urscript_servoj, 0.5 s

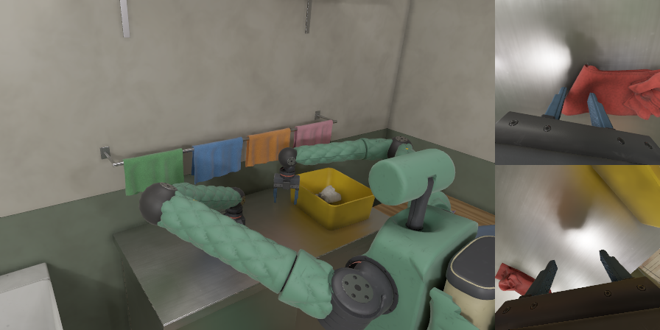R joints 105 49 -100 112 98 -87 110, 733 -203 142, 0 0 -100, -74 -68 0, 80. L joints 111 30 -122 106 102 -65 136, 756 71 26, 0 0 -100, 92 -39 0, 40. Torso joints 641. Base. Camera -270 881 948, 70 -59 -40, -64 -77 3
servoj([1.8325, 0.8546, -1.7519, 1.9612, 1.7169, -1.5144, 1.9155]) # right
rq_move(70) # right
servoj([1.9415, 0.5221, -2.1267, 1.8554, 1.7794, -1.1374, 2.3692]) # left
rq_move(161) # left
set_torso([0.641])
set_base([0.000, 0.000, 0.0000])

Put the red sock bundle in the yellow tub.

servoj([1.8321, 0.8539, -1.7520, 1.9597, 1.7171, -1.5144, 1.9146]) # right
servoj([1.9297, 0.5184, -2.1294, 1.8509, 1.7696, -1.1307, 2.3720]) # left
set_base([0.000, 0.000, -0.0002])
